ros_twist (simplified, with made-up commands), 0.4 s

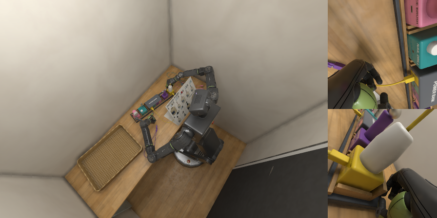R 557 -270 25, 23 13 -96, 54 81 23, 0, tips 17 37 107, 19 57 108, 7 43 75, -10 40 66, -21 39 59. L 456 125 86, 18 -96 -22, 2 -22 98, 9, tips 17 -30 106, 18 -64 107, 6 -44 75, -10 -40 66, -21 -39 59. Base. Camera -87 500 1449, 32 -32 -89, -79 -61 -7

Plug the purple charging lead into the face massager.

right_twist: {linear: {x: 0.000, y: 0.000, z: 0.000}, angular: {x: 0.00, y: 0.00, z: 0.00}}
right_gripper: {position: 0.000}
right_thumb: {thumb_x: 0.000, thumb_y: 0.000, thumb_z: 0.000}
right_index: {index_x: 0.000, index_y: 0.000, index_z: 0.000}
right_middle: {middle_x: 0.000, middle_y: 0.000, middle_z: 0.000}
right_ring: {ring_x: 0.000, ring_y: 0.000, ring_z: 0.000}
right_little: {little_x: 0.000, little_y: 0.000, little_z: 0.000}
left_twist: {linear: {x: -0.017, y: 0.029, z: 0.009}, angular: {x: 0.46, y: -0.34, z: -0.39}}
left_gripper: {position: 0.010}
left_thumb: {thumb_x: 0.000, thumb_y: 0.000, thumb_z: 0.000}
left_index: {index_x: 0.000, index_y: 0.000, index_z: 0.000}
left_middle: {middle_x: 0.000, middle_y: 0.000, middle_z: 0.000}
left_ring: {ring_x: 0.000, ring_y: 0.000, ring_z: 0.000}
left_little: {little_x: 0.000, little_y: 0.000, little_z: 0.000}
cmd_vel: {linear: {x: 0.000, y: 0.000}, angular: {z: 0.000}}
